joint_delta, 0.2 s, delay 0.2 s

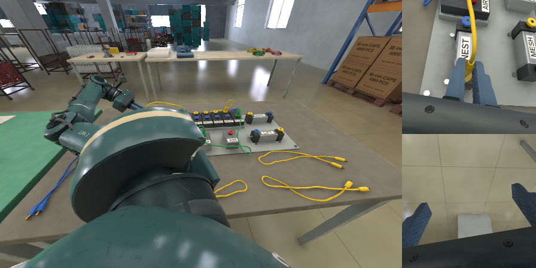R joints 115 93 -72 110 -82 112 -162, 335 -471 266, 34 0 -94, 0 100 0, 110. L joints 107 134 -85 53 124 -106 86, 28 700 100, 74 -31 -60, -38 -92 1, 11. Torso joints 261. Base. Head 68 39. Camera 62 79 420, 29 72 -63, 93 -38 0

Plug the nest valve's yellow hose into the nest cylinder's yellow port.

R501498501501500502503500 L517498478487491505482489 B500500500 E499500
